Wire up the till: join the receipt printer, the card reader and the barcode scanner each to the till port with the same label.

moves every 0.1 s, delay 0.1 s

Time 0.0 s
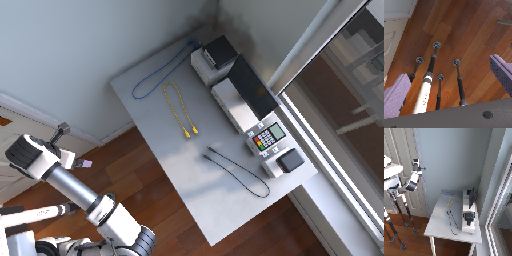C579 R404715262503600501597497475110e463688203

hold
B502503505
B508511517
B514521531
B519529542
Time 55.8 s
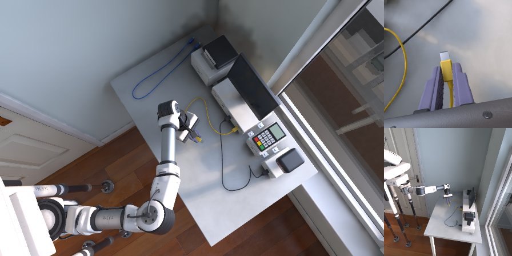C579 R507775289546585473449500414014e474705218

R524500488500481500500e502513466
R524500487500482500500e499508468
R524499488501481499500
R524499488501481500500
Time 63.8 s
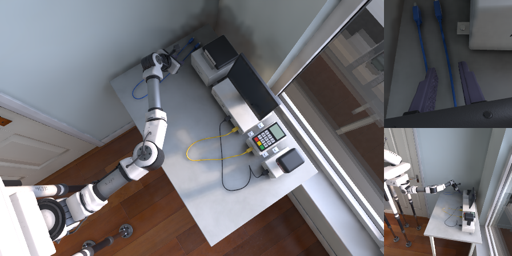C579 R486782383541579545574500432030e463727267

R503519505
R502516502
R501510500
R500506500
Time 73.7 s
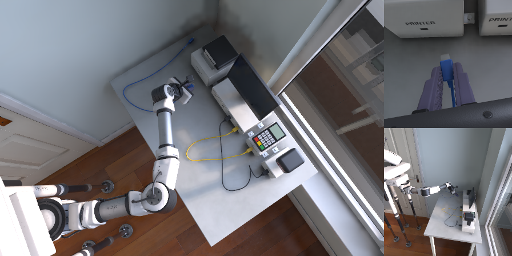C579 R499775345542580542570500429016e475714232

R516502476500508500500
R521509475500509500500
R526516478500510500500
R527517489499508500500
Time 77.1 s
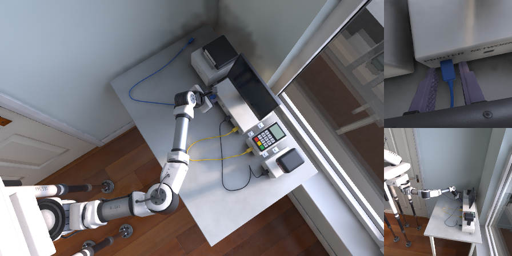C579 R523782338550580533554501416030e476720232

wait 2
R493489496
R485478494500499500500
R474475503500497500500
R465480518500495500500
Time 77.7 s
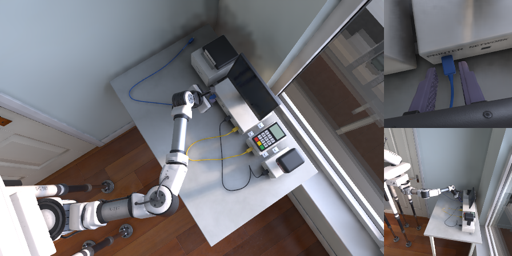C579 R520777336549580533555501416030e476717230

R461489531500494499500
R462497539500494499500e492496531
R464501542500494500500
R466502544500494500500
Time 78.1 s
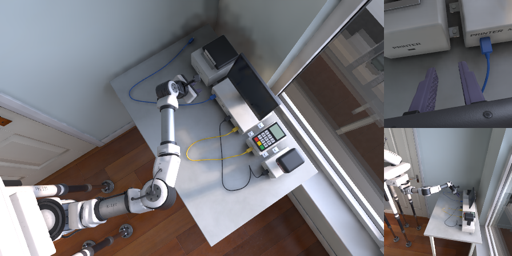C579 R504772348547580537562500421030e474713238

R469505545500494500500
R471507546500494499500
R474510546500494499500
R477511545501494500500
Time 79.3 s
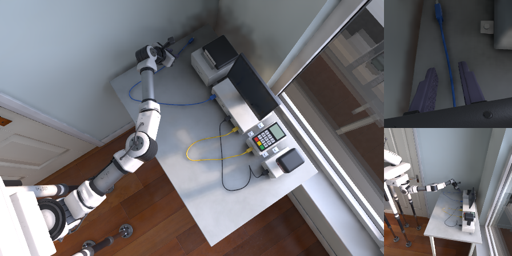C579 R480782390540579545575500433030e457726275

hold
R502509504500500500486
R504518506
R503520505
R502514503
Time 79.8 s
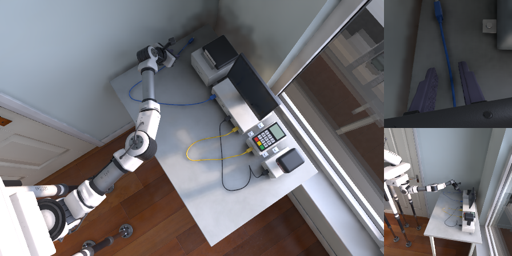C579 R481786392540580545574500433030e456729276

R500509501
R500505500
hold
hold
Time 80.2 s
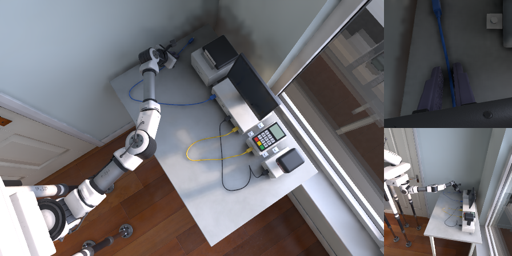C579 R481790392540579545574500433016e455731277

R500502500500500500484
hold
hold
hold
hold
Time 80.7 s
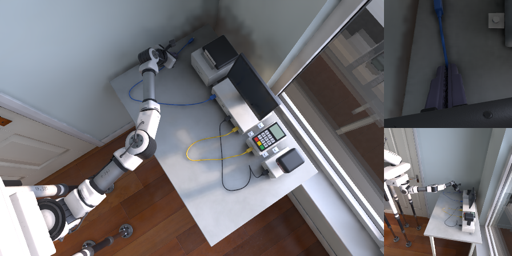C579 R481790393540579546575500434003e455731277

hold
R497498493
R492493486499499500500
R486492480500496500500
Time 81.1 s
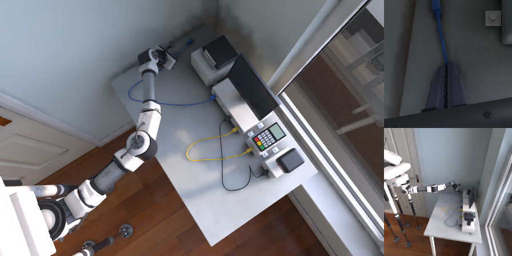C579 R480790391540579545575500433002e456731276

R483496476500494500500
R484500473500492500500
R486501471500490501500e518488471
R489501470500489501500e518491467
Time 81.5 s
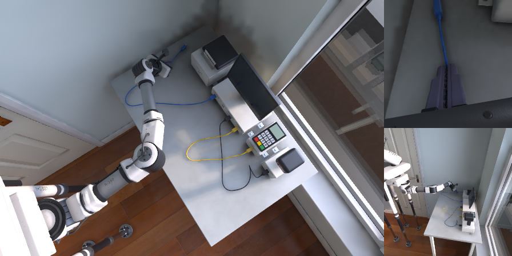C579 R474788381537579549580500440002e464726266

R491501469500489501500e517494466
R493503469499489501500
R495502471499489500500
R496501477500490500500
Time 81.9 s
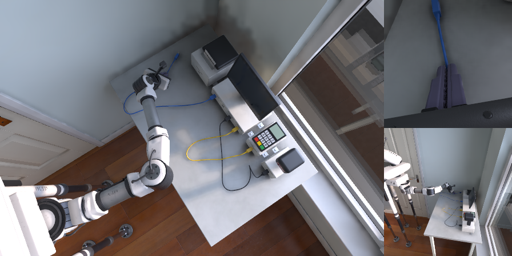C579 R470789366527579554589500455002e471723251

R497501483500493501514
R498501491
R499500497500499500500
R500500500
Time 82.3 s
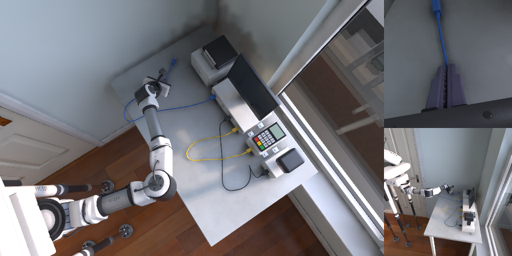C579 R468790360522579556593500463008e474722242

hold
hold
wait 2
R502490504500500500513
R504481510500500500526
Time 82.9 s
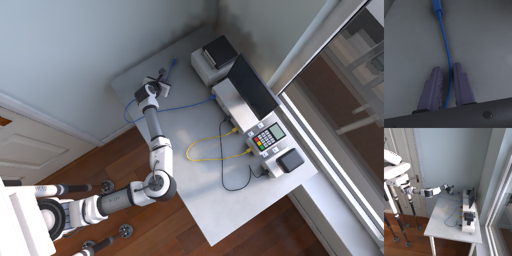C579 R469790360522579557593500463016e474722242

R506478519
R508482527500500500531
R509488535
R510495539499500500517
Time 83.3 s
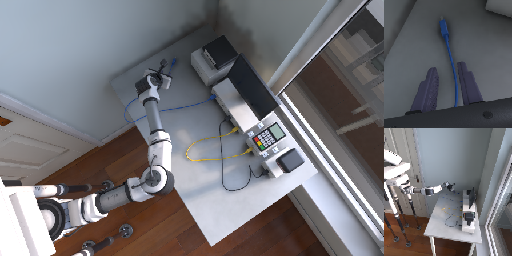C579 R471781368522579557593500463034e472720248

R510498538
R509498534
R507498527
R505499519500499500500
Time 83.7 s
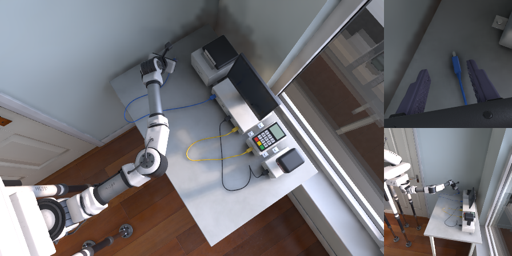C579 R475779384522580556593500464051e466723262

R503500510
R501500503
hold
hold
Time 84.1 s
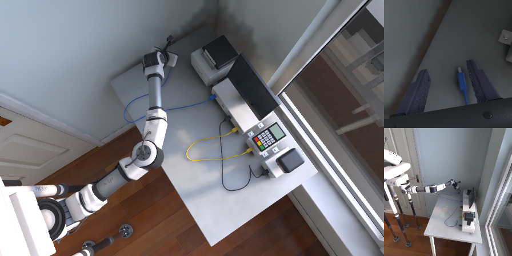C579 R477779389521580556593501464051e463725267

R503503497502501504468
R505507494503501508500
R506509492504500510500
R505509493504500510500
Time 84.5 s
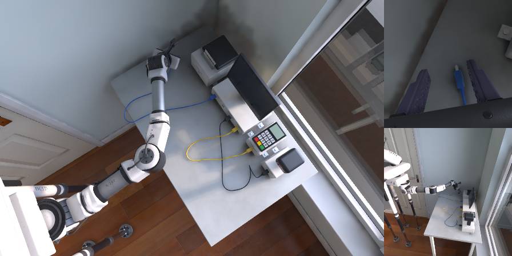C579 R478781388515580558593509464044e464727265

R506509493504500510500
R506508493504500510500
R506508493504501510500
R504507494503501508500
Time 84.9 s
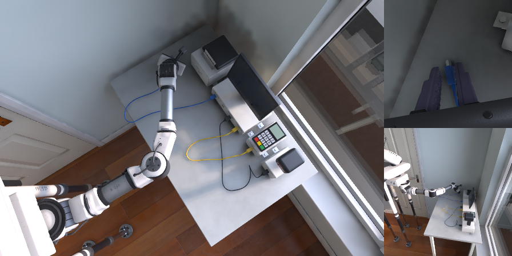C579 R480784384504577563590525465019e468734259

R502506497502500505500
R500505499
R500504500
R500504500
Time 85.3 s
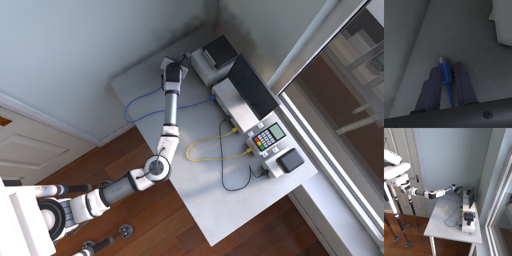C579 R481787383499576565588531465019e470738257

hold
R500504500
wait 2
R498503500
R497502501
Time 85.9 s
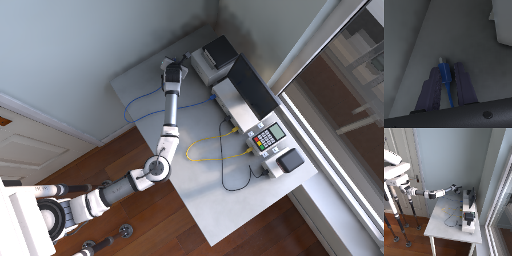C579 R481787383499575566588532465019e470739256

R496502502
R495502502
R495503502
R496503501
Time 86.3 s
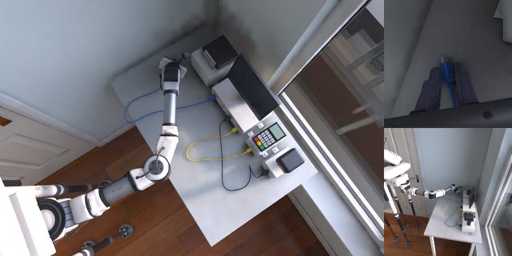C579 R479787384499576565588532465020e469738257

R498503501
R499504500
R499504500
R499502501500500500496
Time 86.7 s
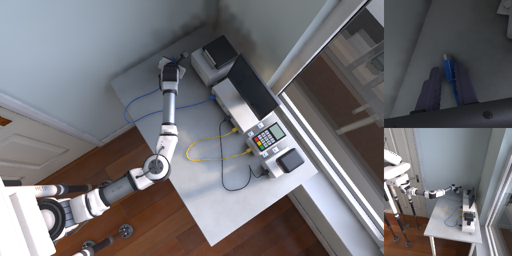C579 R479788384499576565588531465019e469738257

hold
hold
hold
R500500500499500498500
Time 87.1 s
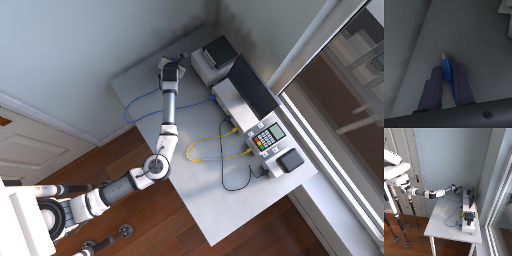C579 R478788384499576565588531465015e469739258

R499501500497500491500
R498503500494500485500
R498504501493500481500
R499504501493500482500
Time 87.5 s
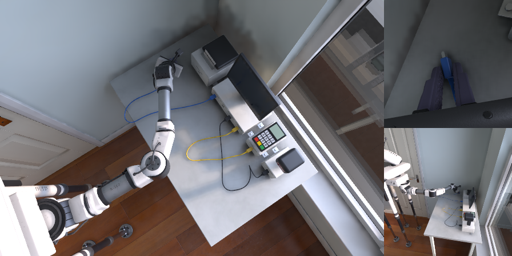C579 R478789384511579560592515463015e468734260

R499504501495500489500
R500504500498500496485
R500503500
R500502500
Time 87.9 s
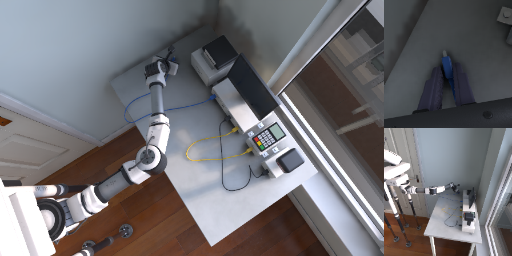C579 R477790385523580556593500463015e465729264

hold
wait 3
R500501500500500500520
R500499500
hold
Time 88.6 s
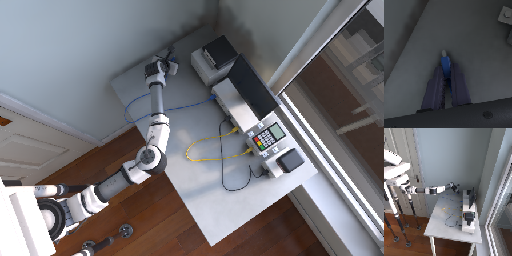C579 R477790385522580556593500463010e465729264

hold
hold
hold
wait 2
R500490501
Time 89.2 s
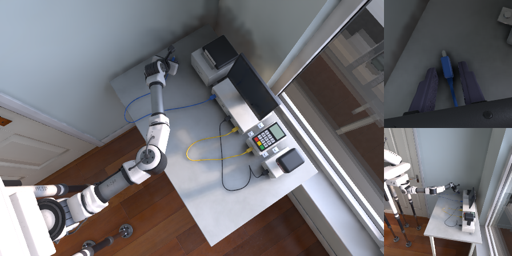C579 R477790385522580556593500463030e465729264

R500480502500500500507
R500475504
R499476507500500501523
R499485510
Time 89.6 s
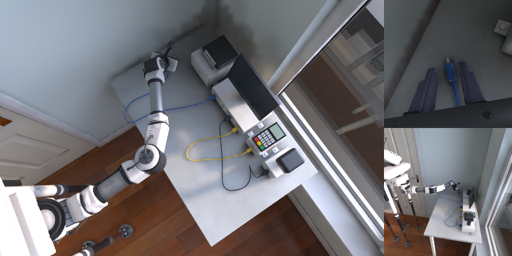C579 R477782386522580556593500463031e465726264

R499494511500500500500
R499499508
hold
hold
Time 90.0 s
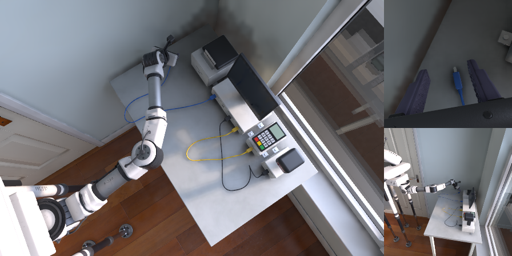C579 R477779390522580556593500463053e462725268

hold
R502504498502500504466
R503507495503499508500
R504509494504499510500
R504508494504499511500
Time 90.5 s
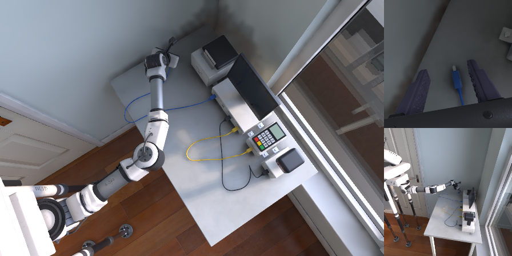C579 R477780389517580558593506464053e464728266

R504509494504499511500
R505508494504499510500
R504508494503499509500
R503507496503500508500
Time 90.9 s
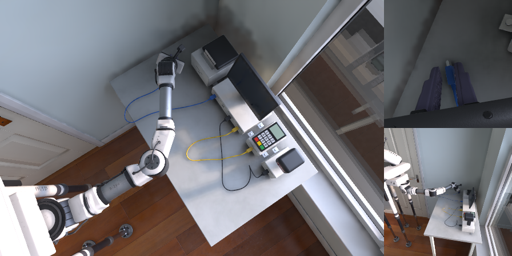C579 R479784386504578563591523466019e468734260

R501506498502500505500
R501505499
R500505500
R500505500
